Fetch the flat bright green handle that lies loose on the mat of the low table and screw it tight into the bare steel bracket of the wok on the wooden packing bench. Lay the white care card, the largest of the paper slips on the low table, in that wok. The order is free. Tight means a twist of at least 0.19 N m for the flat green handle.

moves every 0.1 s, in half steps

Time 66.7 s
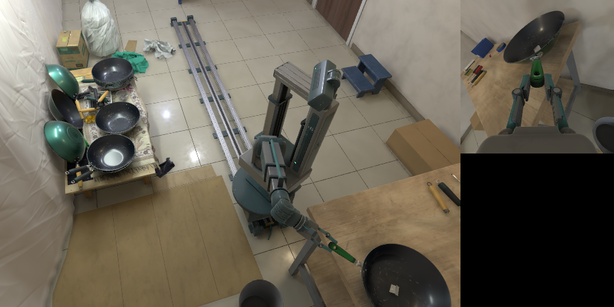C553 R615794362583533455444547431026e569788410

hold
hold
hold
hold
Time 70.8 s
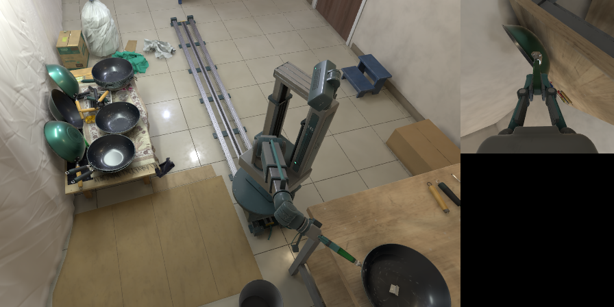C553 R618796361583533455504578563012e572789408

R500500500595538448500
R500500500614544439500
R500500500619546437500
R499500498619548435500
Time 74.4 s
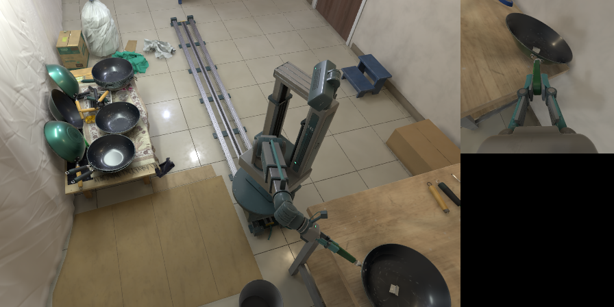C553 R618796361584532455470459414012e572789408

R500502500593536453500
R500502500593536453500
R500502500593536453500
R500502500587532455500
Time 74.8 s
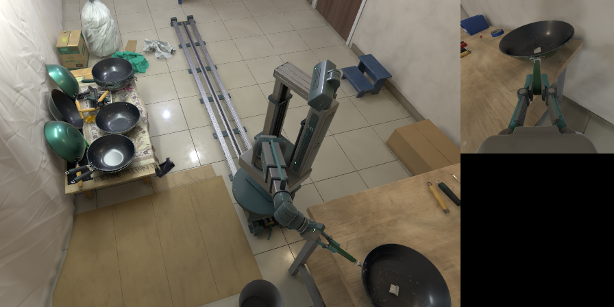C553 R618796361584532455447522418012e572789408

R500502500560522470500
R502500499531512485500
R502500499
hold
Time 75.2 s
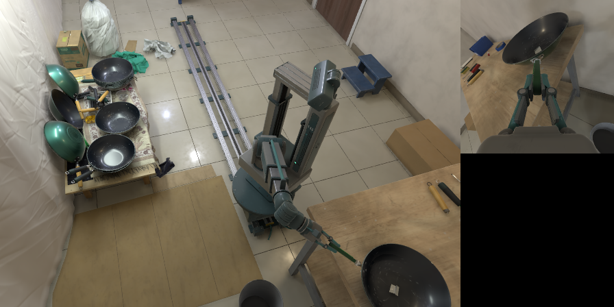C553 R618796361583532455445543428012e572789408

hold
R500502500501500502526
hold
hold
hold
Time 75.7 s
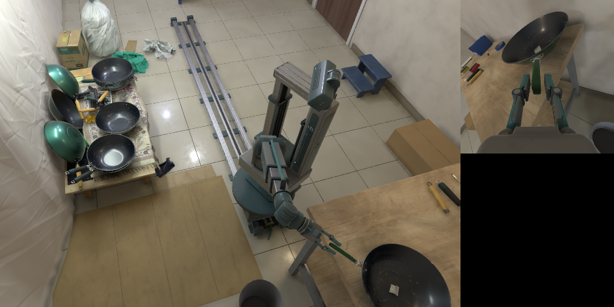C553 R618796361583532455445543429033e572789408

hold
hold
R499500498493496504500
R499500498460484522500
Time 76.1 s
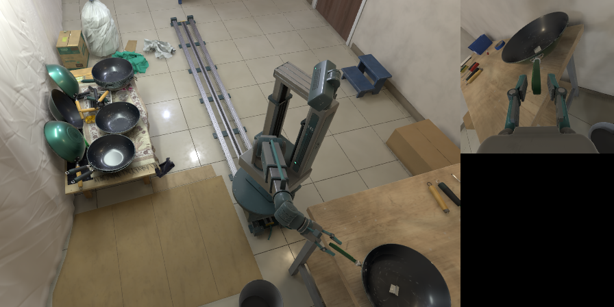C553 R618796360583533455445540426038e572789408

R500500500422470541500
R500500500397460554500
R500500500388456559500
R500500500386456561500
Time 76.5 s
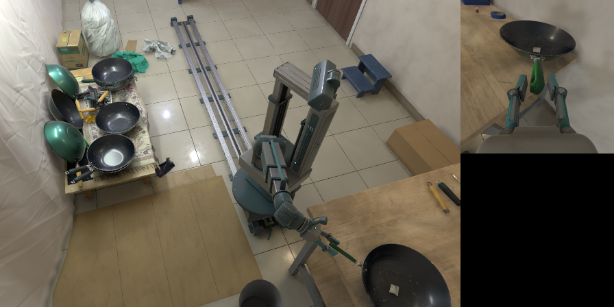C553 R618796360583532455464471411038e572789408

R500500500384456562500
R500500500384456562500
R500500500384454562500
R500500500384454562500
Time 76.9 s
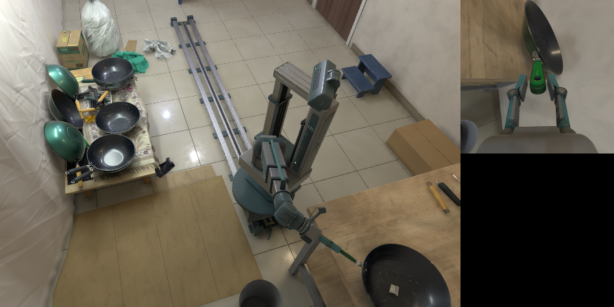C553 R618796360583532455508413451038e572789408

R500500500384456562500
R500500500386456561500
R500500500386456561500
R500500500384456562500
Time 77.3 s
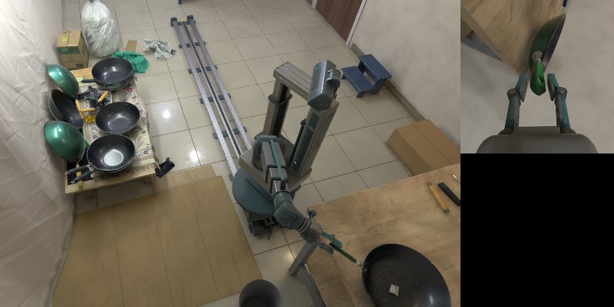C553 R618796360583532455546415524038e572789408

R500500500384456562500
R500500500384456562500
R500500500386454561500
R500500500386454561500
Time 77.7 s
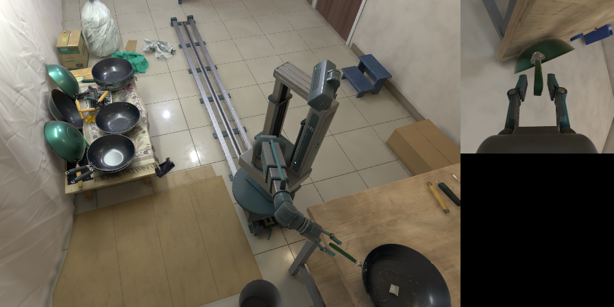C553 R618796360583532455553475581038e572789408

R500500500384456562500
R500500500384456562500
R500500500384456562500
R500500500384456562500
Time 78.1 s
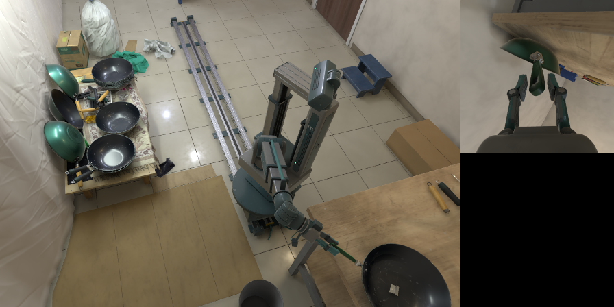C553 R618796360583533455523553582038e572789408

R500500500392458558500
R500500500424470540500
hold
hold
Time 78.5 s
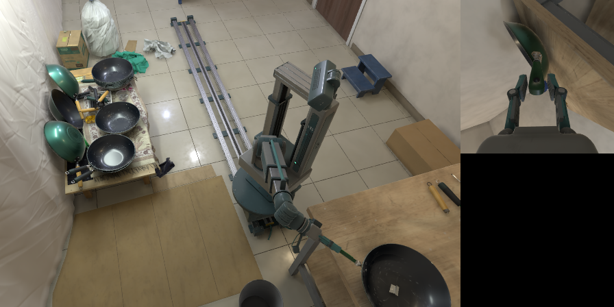C553 R618796360583532455496584554038e572789408

hold
hold
R500500500500500500462
hold
hold
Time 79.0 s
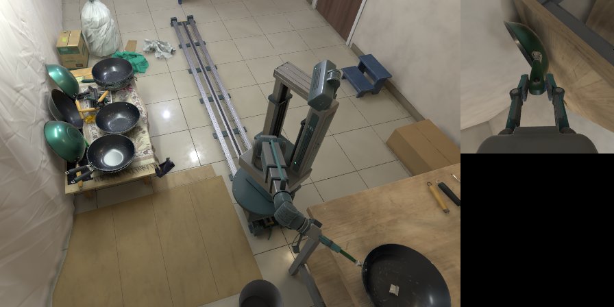C553 R618796360583532455496584553027e572789408

hold
hold
hold
R500500500507502496500
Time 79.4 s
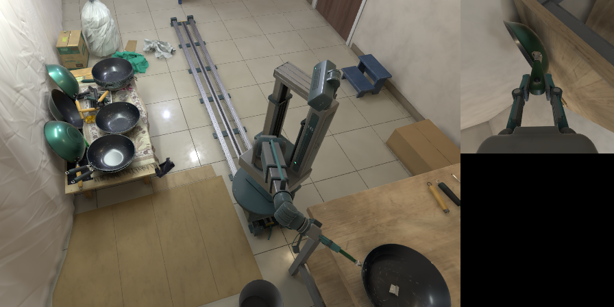C553 R618796360583532455496584554026e572789408

R500500500542516478500
R500500500581532456500
R500500500606542443500
R500500500616546438500
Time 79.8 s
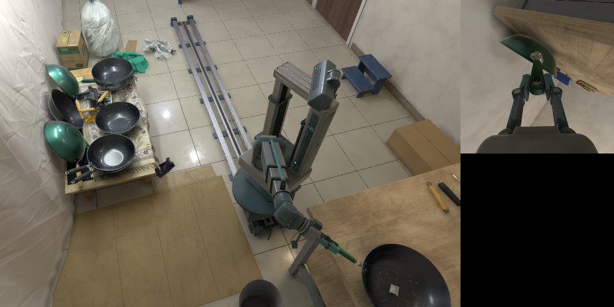C553 R618796360583532455527547584026e572789408

R500500500619546437500
R500500500621546437500
R500500500621546437500
R500502500616546438500
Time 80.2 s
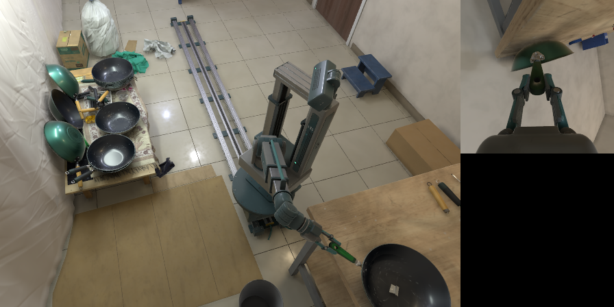C553 R618796360584532455554465577026e572789408

R500502500592536451500
R499500498567526464500
R499500498549518476500
R500500500493498504500
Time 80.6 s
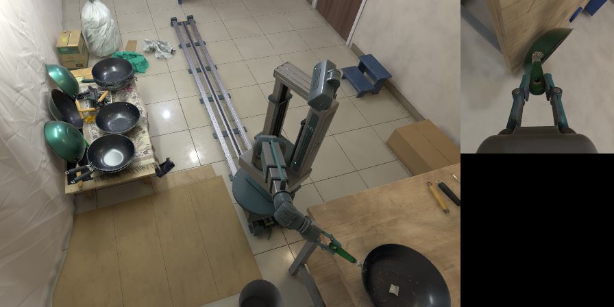C553 R618796360584532456552428546026e572789408

hold
hold
hold
hold
hold
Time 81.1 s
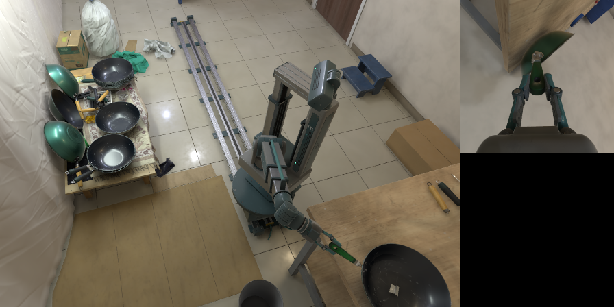C553 R618796360584532455554437556026e572789408

R500500500540516478500
R500500500581530456500
R500500500610542442500
R500502500616544438500
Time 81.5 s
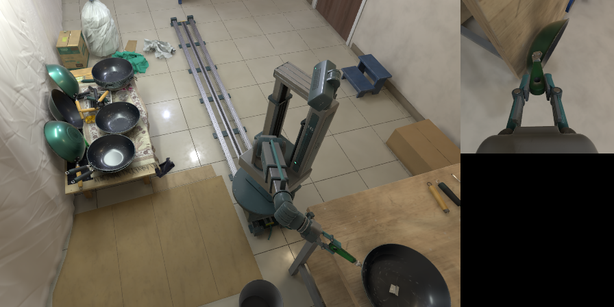C553 R618796360584532455544412519026e572789408

R500502500617544438500
R500502500619544437500
R500500500619544437500
R500500500619544437500
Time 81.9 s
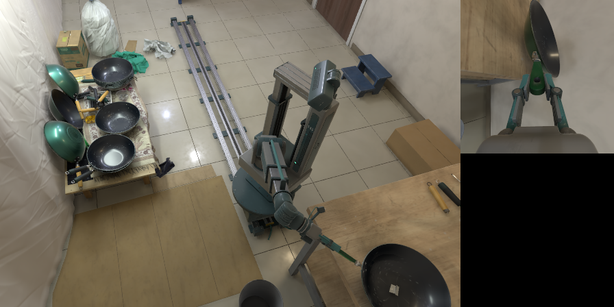C553 R618796360584532455502416445026e572789408

R502500499619544437500
R502500499619544437500
R502502499619544437500
R500502500619544437500
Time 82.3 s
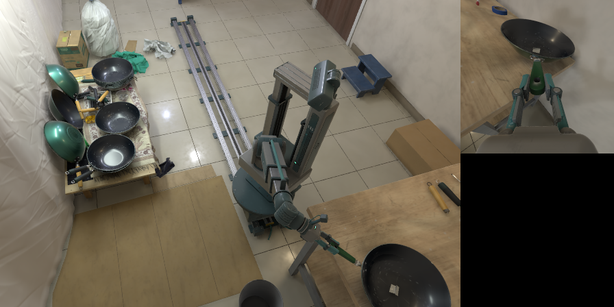C553 R618796360583532455459481411026e572789408

R501502502619544437500
R502502501612542441512
R502500501578528459500
R502500499540514478500
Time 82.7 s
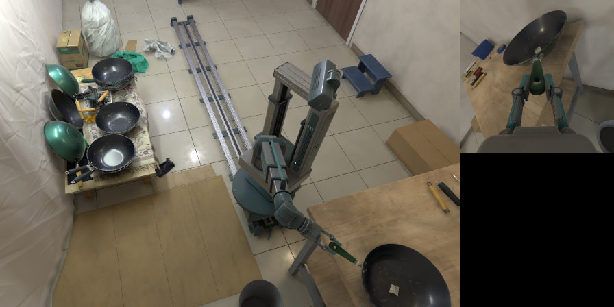C553 R619796361583532455445553435030e572789408

R499500498
hold
hold
R500500500458484522500
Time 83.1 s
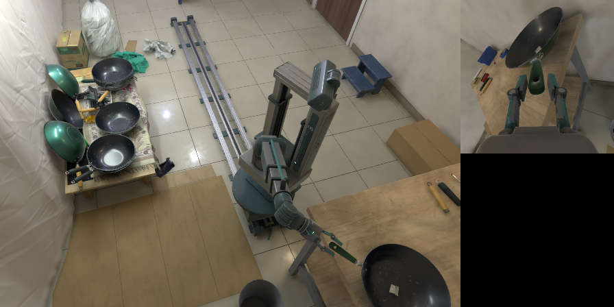C553 R619796360584532455445558440038e572789408

R500500500417468544500
R500500500388458561500
R500500500381454563500
R500500500381454563500
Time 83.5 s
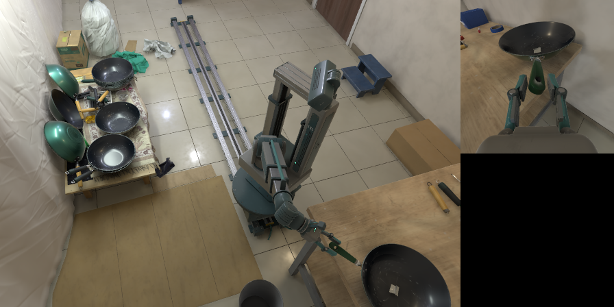C553 R619796360584532455454496411038e572789408

R500500500381454563500
R500500500379454565500
R500500500379454565500
R500500500379454563500
